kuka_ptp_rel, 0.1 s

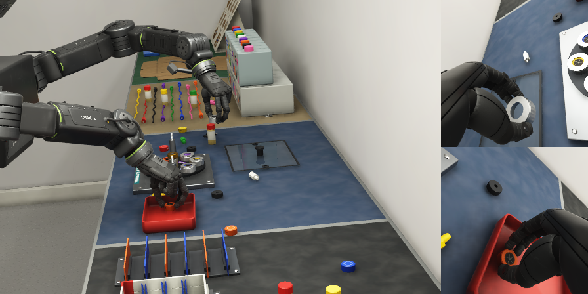R joints 112 54 -124 119 55 -56 78, 523 -210 20, 0 0 -100, 100 0 0, 19, tips 13 23 104, 20 54 105, 5 56 104, -9 36 47, -18 35 43. L joints 107 45 -105 89 106 -51 -6, 593 151 114, 0 0 -100, -68 73 0, 29, tips 12 -18 104, 21 -59 105, 5 -60 105, -8 -36 46, -18 -35 42. Torso joints 626. Base. Camera 827 -1699 604, -12 95 -29, 99 10 -7

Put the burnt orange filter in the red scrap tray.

R: GRIP(19.1)
R: SET_thumb({thumb_x 0.0, thumb_y -3.1, thumb_z 0.0})
R: SET_index({index_x 0.0, index_y 3.0, index_z -0.1})
R: SET_middle({middle_x 0.0, middle_y 2.1, middle_z 0.1})
L: GRIP(13.7)
